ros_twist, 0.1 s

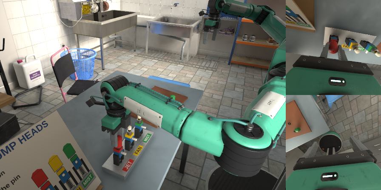R 549 -171 317, 0 0 -100, 0 -100 0, 110. L 450 682 134, 0 0 -100, 27 -96 0, 30. Camera 30 1045 642, 56 -66 -50, -75 -66 3

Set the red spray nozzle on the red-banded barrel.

right_twist: {linear: {x: 0.000, y: 0.000, z: 0.000}, angular: {x: 0.00, y: 0.00, z: 0.00}}
right_gripper: {position: 0.110}
left_twist: {linear: {x: -0.002, y: -0.004, z: -0.008}, angular: {x: 0.00, y: 0.00, z: 0.00}}
left_gripper: {position: 0.026}
